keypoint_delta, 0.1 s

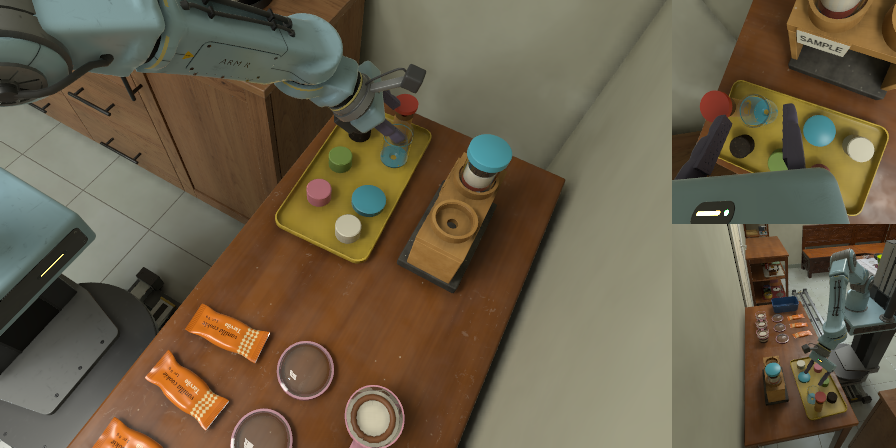R 106 531 467, 70 71 0, 2 -2 -100, 61. Camera 661, 2 87 50, 100 -3 0

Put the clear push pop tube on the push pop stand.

R512498491484499527509501529
